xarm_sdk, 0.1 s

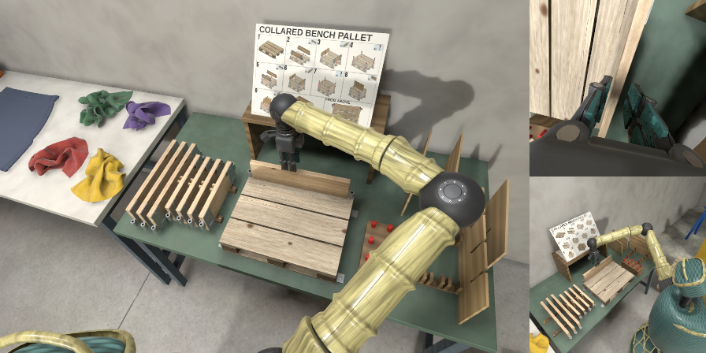R 687 -452 211, -4 -2 -100, 82 -57 -2, 30. Base. Camera 13 -271 1062, 60 -8 -79, -27 -96 -11
arm.set_servo_cartesian([687.4, -451.7, 211.0, -178.7, 2.1, 55.4])
arm.set_gripper_position(227)
base.move(0.0, 0.0, 0.0)

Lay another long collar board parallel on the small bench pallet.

arm.set_servo_cartesian([687.6, -452.4, 221.4, -178.7, 2.1, 55.5])
base.move(0.1, 0.0, 0.0)
